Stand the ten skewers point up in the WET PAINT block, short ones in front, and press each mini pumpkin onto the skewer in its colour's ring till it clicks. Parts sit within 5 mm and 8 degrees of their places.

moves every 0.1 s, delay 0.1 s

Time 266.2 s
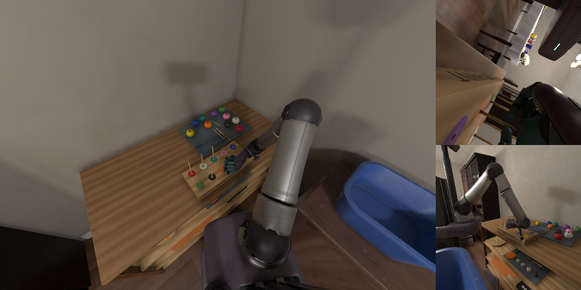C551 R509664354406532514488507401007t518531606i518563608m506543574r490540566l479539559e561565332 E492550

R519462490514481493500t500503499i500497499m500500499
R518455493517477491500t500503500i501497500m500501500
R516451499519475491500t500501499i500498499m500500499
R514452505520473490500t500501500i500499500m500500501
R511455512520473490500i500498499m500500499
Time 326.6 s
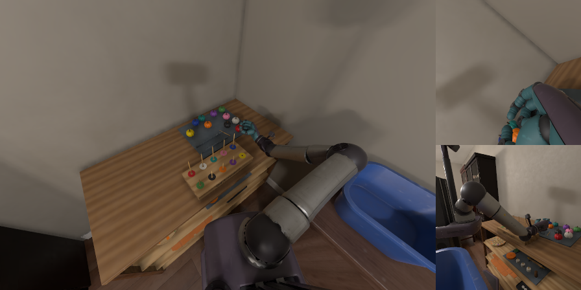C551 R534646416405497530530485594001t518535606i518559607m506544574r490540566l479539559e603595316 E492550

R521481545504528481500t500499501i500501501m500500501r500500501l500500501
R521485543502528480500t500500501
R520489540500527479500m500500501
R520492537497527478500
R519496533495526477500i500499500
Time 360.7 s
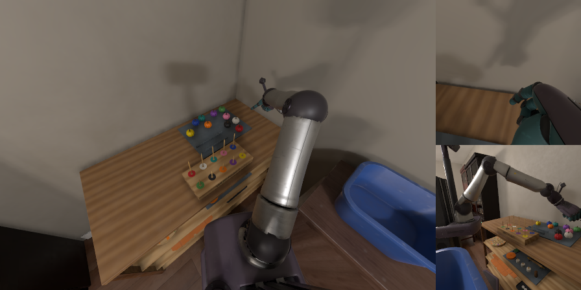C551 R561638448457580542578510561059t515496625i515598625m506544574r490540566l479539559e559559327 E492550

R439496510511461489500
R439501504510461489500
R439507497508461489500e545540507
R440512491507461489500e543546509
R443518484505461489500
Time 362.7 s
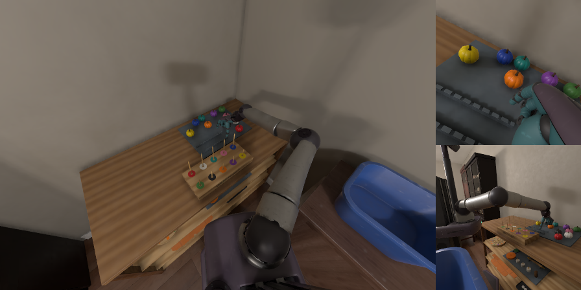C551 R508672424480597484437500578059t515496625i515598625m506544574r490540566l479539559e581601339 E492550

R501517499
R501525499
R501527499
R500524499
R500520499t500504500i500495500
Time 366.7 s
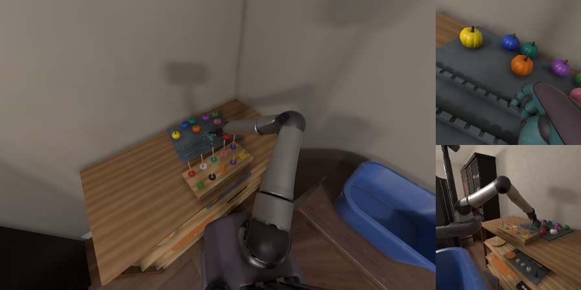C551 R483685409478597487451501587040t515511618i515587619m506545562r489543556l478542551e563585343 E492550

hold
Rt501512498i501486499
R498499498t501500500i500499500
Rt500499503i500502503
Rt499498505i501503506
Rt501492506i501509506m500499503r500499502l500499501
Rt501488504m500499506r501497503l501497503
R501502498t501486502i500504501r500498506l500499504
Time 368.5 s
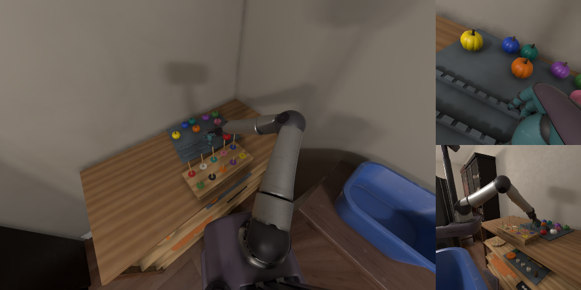C551 R482684410477596487451500587042t517508627i515586627m506544568r490540560l479540555e563584343 E492550

Rt499504500i500493500m500500497r500501497l500501498
R501500498t499500500i500498500m500500497l500501498
Rt499496500i500501500m500500497r500501498
R502498498t499494499i500503499m500501498l500501499
R502496498t499493499m500501501r500501500l500501500
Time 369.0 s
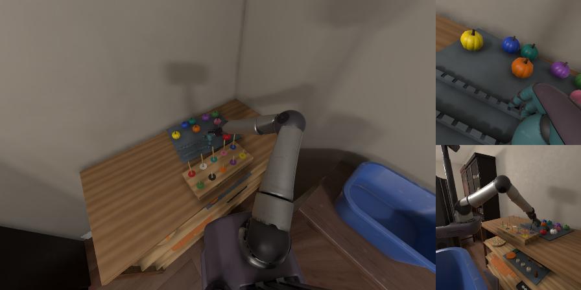C551 R482684409477596487451500587046t516506626i515589627m506544563r490542557l478541552e563584343 E492550

R501493499i500503500m500500503r500500502l500500502
R500491499t499494499i499508499m500499510r500498508l501498507
R500492499i500508499
Ri500505499m500500507
Ri500501500r500500502l500500502
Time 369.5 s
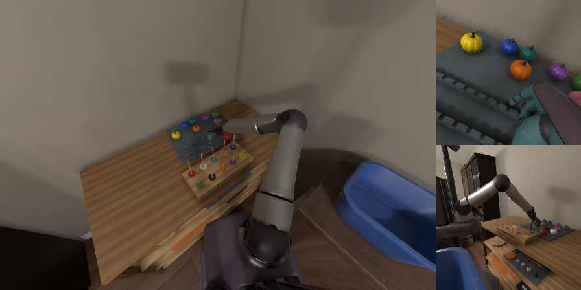C551 R483681409477597487451500587058t515497625i515598625m506544573r490540564l479539558e563582342 E492550

Rr500500502
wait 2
R502490504500502500500e502498498
R504480509500505500500t500504500i500495500e501492496
R508467519499511501500t500508497i500489494e497485494
R512460528498516502500t500509494i500490493e492480493
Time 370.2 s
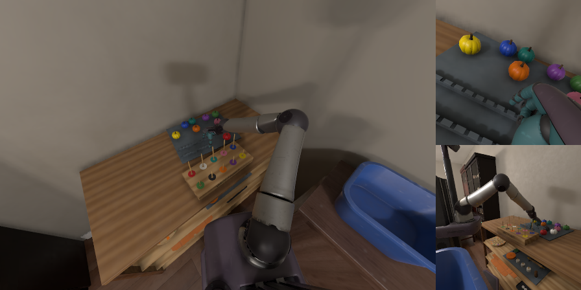C551 R483678411477596487453500588055t515499625i515594626m506544574r490540566l479539559e563580341 E492550

R515459535498520503500t500508492
R517460539498522503500i500498495
R518464540499523503500t500502498i500499500
R519467541500523504500t500504499i500495499m500500499r500500499
R519471542501523504500t499500498i500500499m500499500r500501500
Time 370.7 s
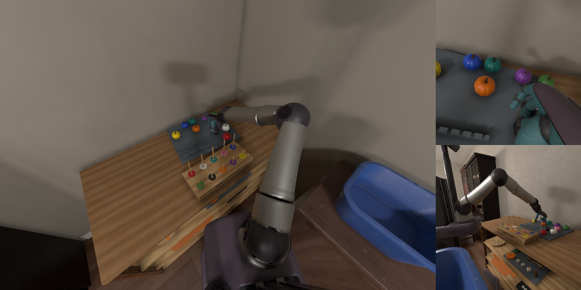C551 R489663425470595492479502598040t515509617i515585618m506544574r490540566l479539559e557572338 E492550

R519474542502523505500t500499498
R519478542503523505500i500502499
R519481541504523506500
R518486541505522507500m500501500
R517491542507522507500
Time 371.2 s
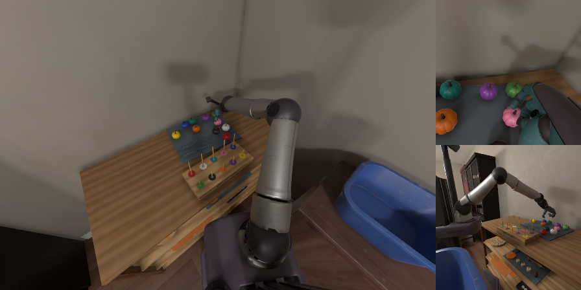C551 R496654443463593505511499599039t515509615i515584616m506543574r490541566l479539559e549570339 E492550

R516498542508521508500
R514504542509521508500e470518513
R511513542510520509500e467525516
R508522541511519510500e461533518
R504533539511517510500e454542519
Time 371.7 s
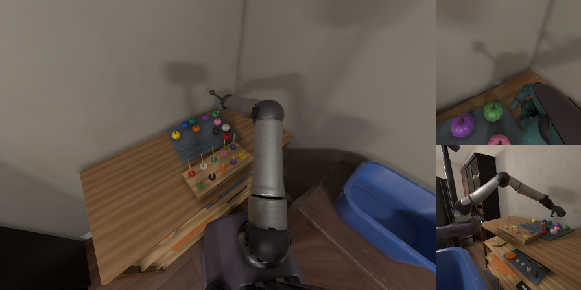C551 R502654461457586526539492592040t515509615i515584616m506544574r490541566l479539559e537577344 E492550

R500540536511514510500e451550517
R496538529509511508500e456551515
R494531522507507506500
R494519512505504504500
R497510505
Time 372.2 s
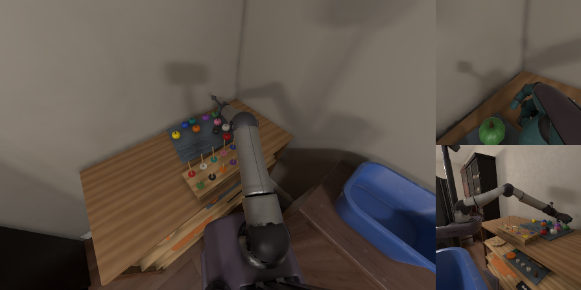C551 R501668474453577543555487583040t515509615i515584616m506544574r490541566l479539559e523594350 E492550

R499504501
hold
hold
hold
hold
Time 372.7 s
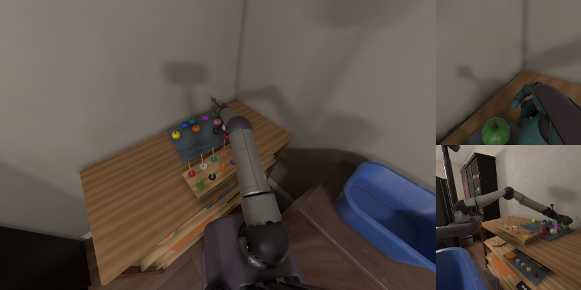C551 R500670475453576545556486582040t515509615i515584616m506544574r490541566l479539559e521596350 E492550

hold
R502499498
hold
hold
R501499499
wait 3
Rt500500501i500501501m500500501
Rt501496504i501506505m499500511
Rt502489507i504514508m499510531
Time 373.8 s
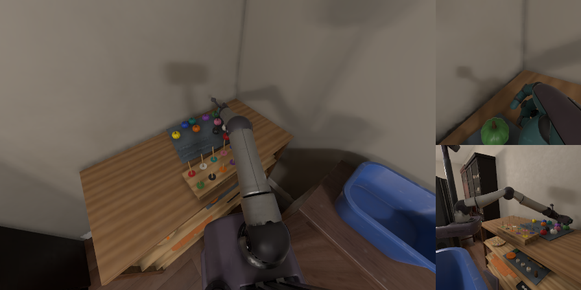C551 R501670475453576545556486582040t515509616i515585617m506544575r490541566l479539559e521596350 E492550

Rt498483507i505515507m499538546
Rt496484503i507514502m501559537
Rt500491501i503507500m501552518
Rt501496499i503503499m501526502
Rt502498500i502501500m501509500
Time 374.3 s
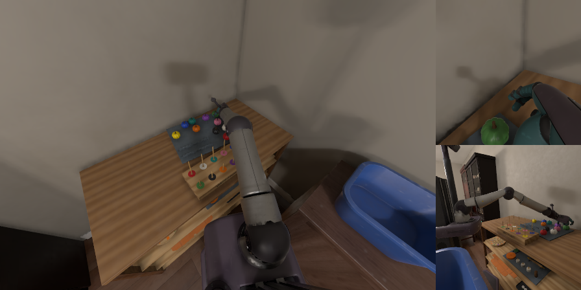C551 R501670475453576545556486582096t514489623i522606624m506601626r490541566l479539559e521596350 E492550

Rm500503500
hold
hold
R498507503t500513501i500492501m500492500
R494516508500500499500t500516501i500488501m500488500
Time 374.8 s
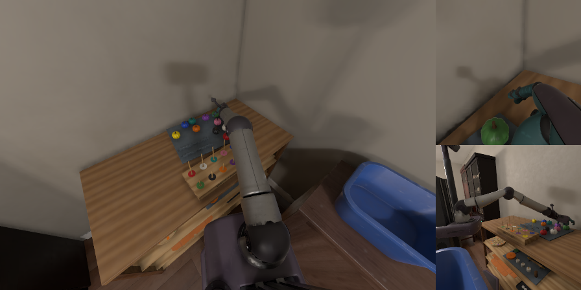C551 R500670475453576545556486582096t515490624i524604625m506604625r490541566l479539559e521596350 E492550

R491525512t500513501i500487501m500488500
R490527514i500495500m500495500
R492524512i500496500m500495500
R495520509t500505500i500499500m500499500r500500499
R498512505t500500499i500498500m500497500r500499500
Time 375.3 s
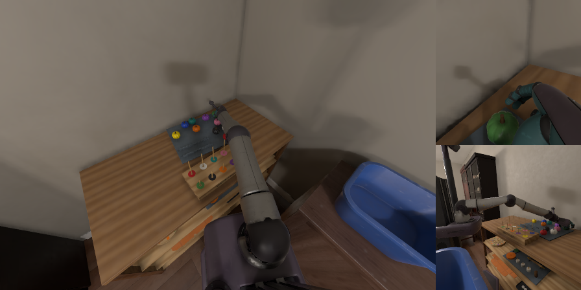C551 R497680480453576545556486582072t515504625i524591625m506592625r490541566l479539559e523613352 E492550

Rt500506500i500497500m500497500r500500499
Rt500498500i500499500m500499500r499500500
Rt500498500
hold
Rt500505500i500496500m500495500
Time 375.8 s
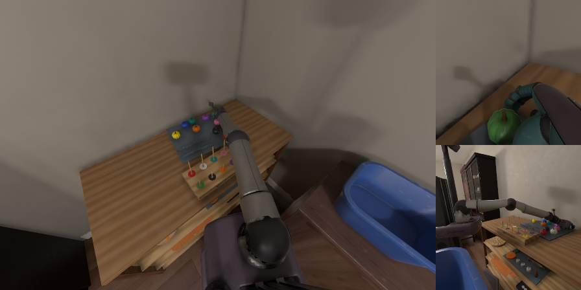C551 R497681481453576545556486582071t515504624i524590626m506590625r490540566l479539559e523617352 E492550

hold
Ri500496500m500495500
Rt500505500i500496500m500495500
Rt500504500i500496500m500495500
Rt500504500i500495500m500495500
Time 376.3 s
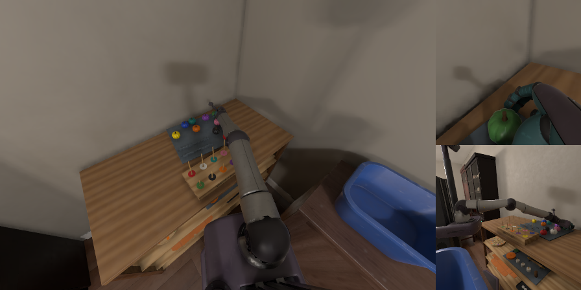C551 R496681481453576545556486582056t515512624i524583626m506582625r490540566l479539559e523617352 E492550

Rt500504500i500495500m500495500
Rt500504500i500495500m500495500
Rt500499500i500500499m500498500
Rt500506499i500498499m500498499
Rt501513498i499495499m500495498r500500497l500500497
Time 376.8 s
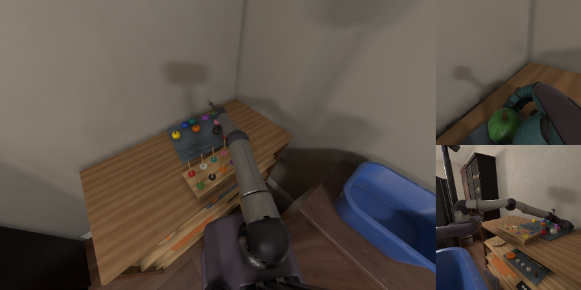C551 R497681481453576545556486582051t515513624i524580625m506578625r490540566l479539559e523617352 E492550

Rt501519497i499492500m500493498l501500497
R501498498t501517498
R501493498t500517497i499490499m500491498r500500497l501501498
R501486498t500517498m500490498l501500498
R501479499r500500497l500500498
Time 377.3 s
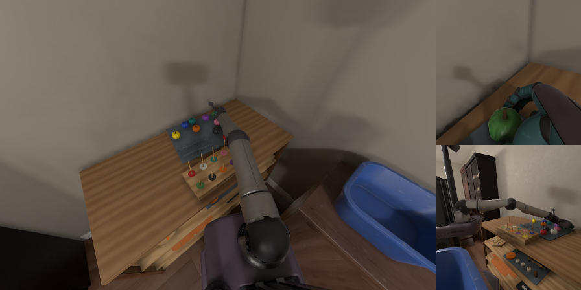C551 R497680481453576545556486582048t515516624i523579625m506578625r490540561l479540555e523615352 E492550

R500476498r500501497l500500498
R501482498
R500488498t501518497m500492498r500501497l500501498
hold
hold
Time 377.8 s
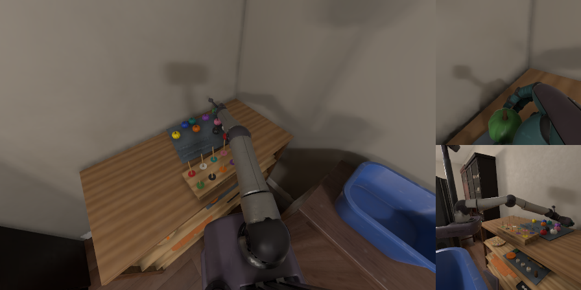C551 R497674481453576545556486582048t515515624i523579625m506577625r490541557l478541552e523610352 E492550

Rr500501499l500501499
hold
R503493496498500500500
R508483492496499498500r500501499
R514469484492498496500
R518455475488495494500
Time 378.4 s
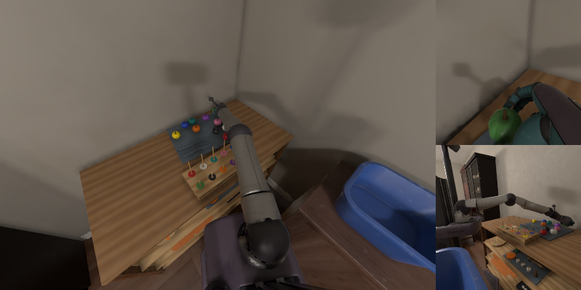C551 R498670479454578542555488583048t515515624i523579625m506577625r490543556l478542551e525604352 E492550

R519445466485493493500
R517440457482489493500
R513441450481486494500e542442479
R508444444481484495500e542449477
R504448440481482496500
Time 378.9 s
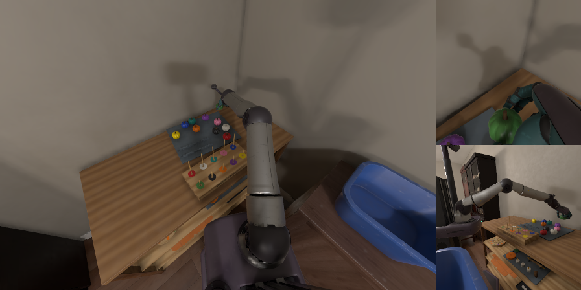C551 R505649463458589518543503590048t515515624i523579625m506577625r490543556l478542551e539579345 E492550

R499452437482480497500
R496456435483478499500
R492460433485477501500
R490463431486476502500
R487467430488475504500
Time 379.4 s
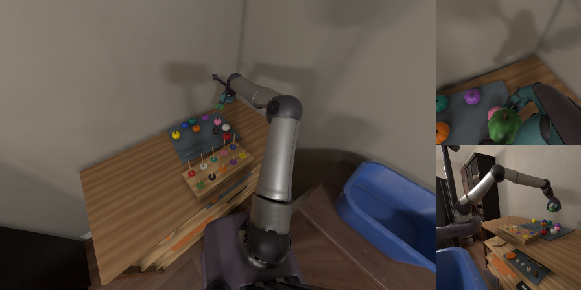C551 R503632437459590487517522596048t515515624i523579625m506577625r490543556l478542551e552564334 E492550

R485470429489474505500e530480474
R483474428491473507500
R482477427493473508500
R481481426495473509500
R480486425496473510500
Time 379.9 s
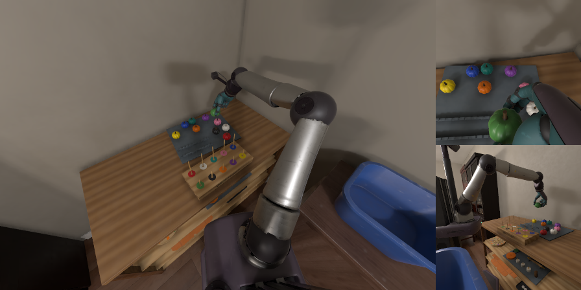C551 R496622408462584463481532593048t515515624i523579625m506577625r490543556l478542551e563556323 E492550

R480490424498473512500e533497476
R481496423499473513500e536502478
R481500423501474514500e538507480
R482507423503475515500
R482514424504476516500
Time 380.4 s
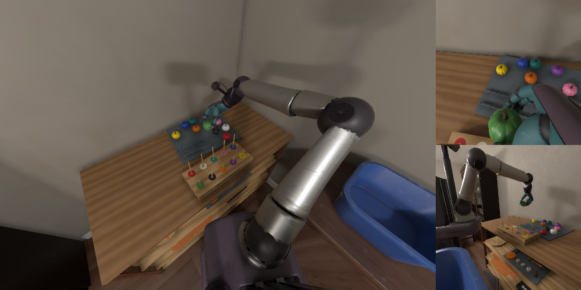C551 R489621377465578449445526579048t515515624i523579625m506577625r490543556l478542551e576555313 E492550

R483523426506477516500
R485530428507479516500t500518497i500491499
R486537432508481516500
R488543435509483515500
R490546442509486514500
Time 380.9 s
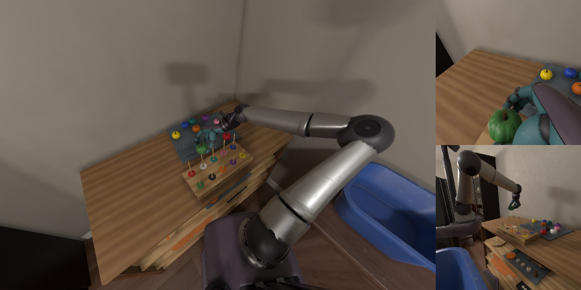C551 R483633350464576446421505561048t515515624i524579625m506578625r490543556l478542551e592567311 E492550

R491545450508489512500
R494540461507492509500
R495533471505494507500
R497527478504495505500
R498523482503496504500
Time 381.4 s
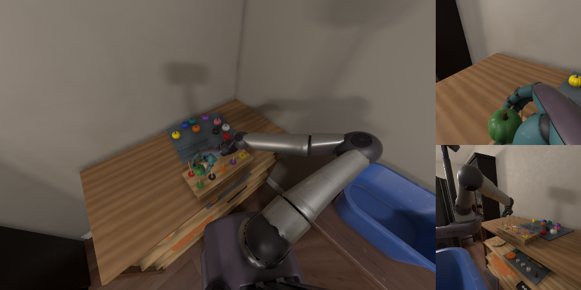C551 R480649335460576448415490551048t515515624i524579625m506578625r490543556l478542551e600583315 E492550

R498518486503497503500
hold
hold
hold
hold
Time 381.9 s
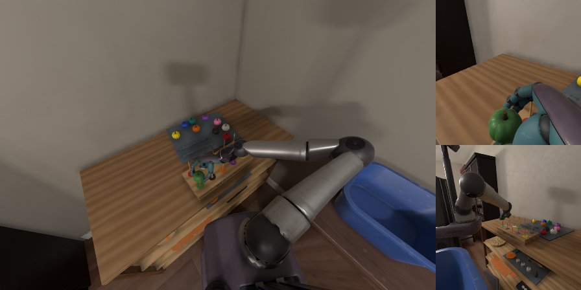C551 R479653331459576449414486548048t515515624i524579625m506578625r490543556l478542551e601587316 E492550

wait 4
R500500500
hold
hold
hold
R499504498
R498508498
R498511498
R499513499t502518497i498491499m501492499
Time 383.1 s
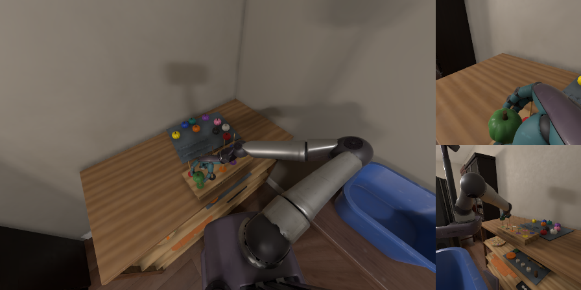C551 R479656331459576449413486548048t515515624i524579625m506578625r490543556l478542551e601588317 E492550

R500513499
R501514499
R501513499
R500512499
R500511499
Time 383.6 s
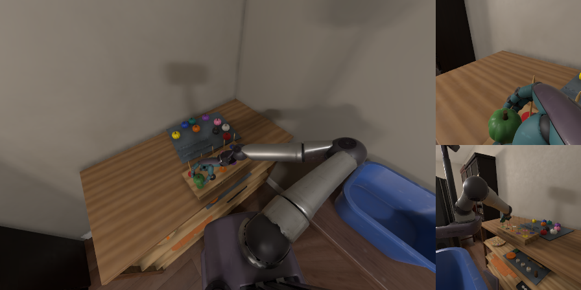C551 R479661331459576449414486548048t516515624i523579625m506578625r490543556l478542551e601592319 E492550

R500510499
hold
hold
hold
R500502498
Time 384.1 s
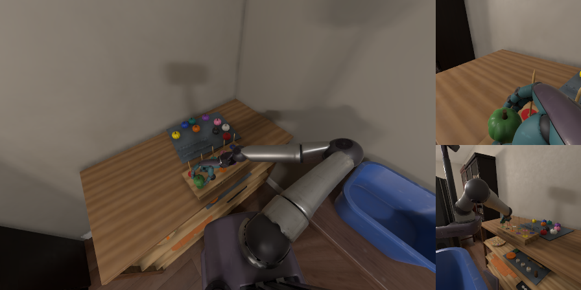C551 R479663332459576449414486548048t517515624i524579625m507578625r490543556l478542551e601594320 E492550

hold
hold
Rt499509499i499495500m500496499
Rt500499500i500499500m500499500
Rt500498500i500502500m500502500
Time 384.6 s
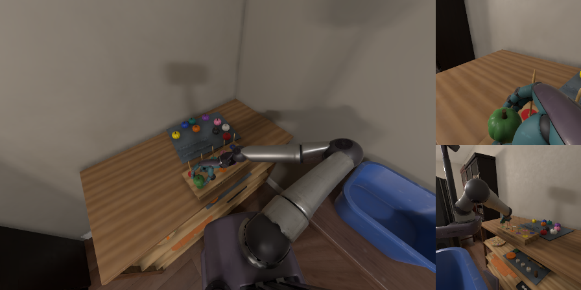C551 R479663332459576449414486548049t517515624i524580625m507579625r490543556l478542551e601594320 E492550

Rt500496500i500504500m500504500
Rt500490500i500511500m500512500r500499502l500500501
Rt499489500r500497503l500500503
Rt499492500i500505500r500498506l500499504
Rt499497500r500499504l501498506
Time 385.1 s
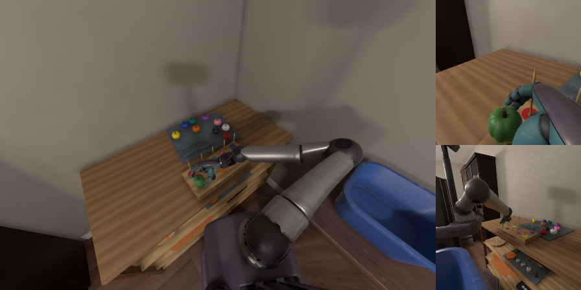C551 R479664331459576449414486548072t516503624i524591625m507590625r490540559l478541554e601594320 E492550

Rr500500503l501498504
Rr500500502l501499503
Rr500500502
Rr500500502l500500501
Rr500500502l500500501
Rr500500502
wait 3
Re493487502
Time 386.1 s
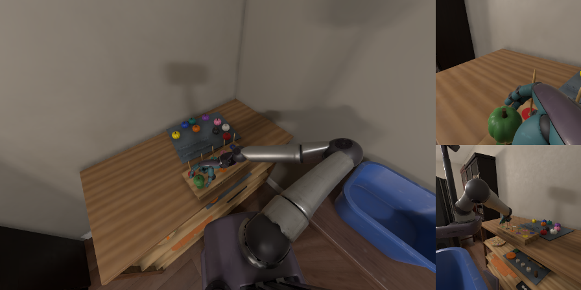C551 R479664331459576449414486548072t516503624i524590626m507590625r490540566l478539559e601594320 E492550

Re488475503
Re482467504
Re480466504
Re479467503
Re478467503
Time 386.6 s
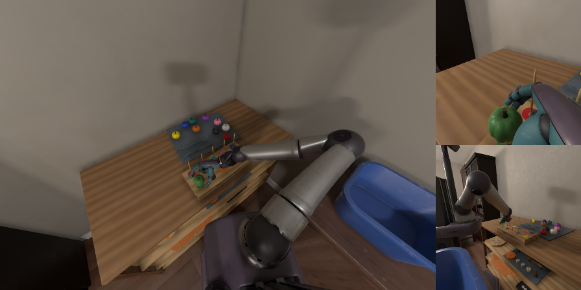C551 R479664331459576449414486548072t516503624i524590626m507590625r490540566l478539559e594583321 E492550

Re476468503
Re474468503
Re471468503
Re467467502
Re463467502
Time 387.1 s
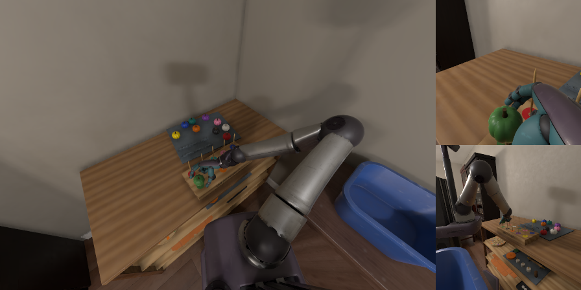C551 R479664331460576449413486548072t516503624i524590626m507590625r490540566l478539559e584570322 E492550

Re459466501
Re455467501
Re451468500
Re447470499
Re444473499
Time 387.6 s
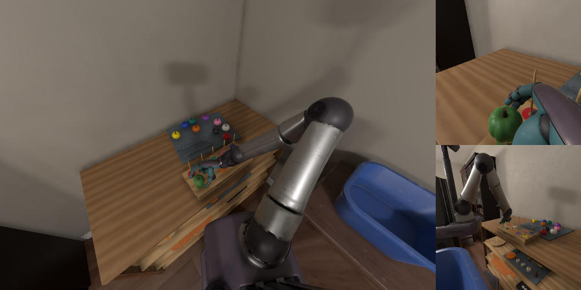C551 R479664331459576449413486548072t516503624i524590626m507590625r490540566l478539559e566557322 E492550

Re443476498
Re444480497
hold
Re476493498
hold
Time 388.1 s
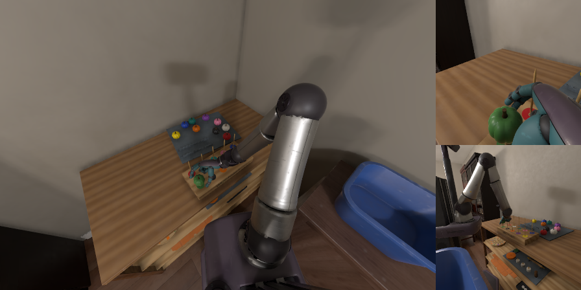C551 R479664331459576449414486548072t516503624i524590626m507590625r490540566l478539559e548550321 E492550

hold
hold
hold
R502487501499499499500
R504474503498498499500
R506455505497496497500
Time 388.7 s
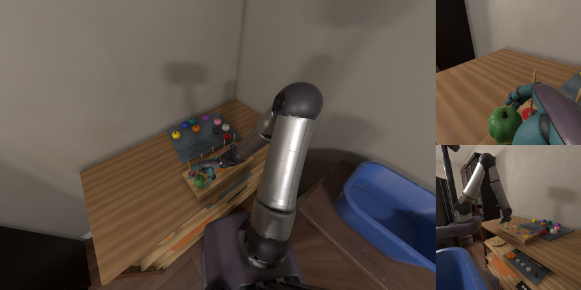C551 R479662331460576449413487548072t516503624i524590626m507590625r490540566l478539559e546547319 E492550

R507442505496494496500
R507432506495492493500
R507428507494490491500
R508427510494489489500
R509428514494489486500
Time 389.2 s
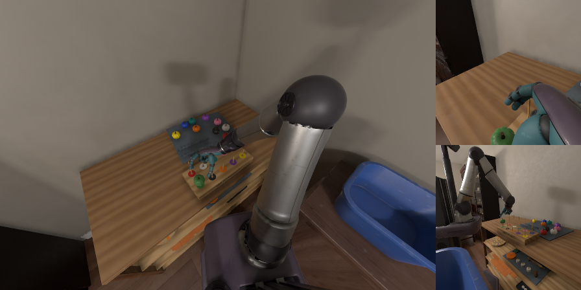C551 R482638334471575441409496540072t516503624i524590626m507590625r490540566l478539559e541536300 E492550

R511434523496490483500
R511441532499492479500
R511457544503495477500
R510472554507499477500
R508491562511503479500
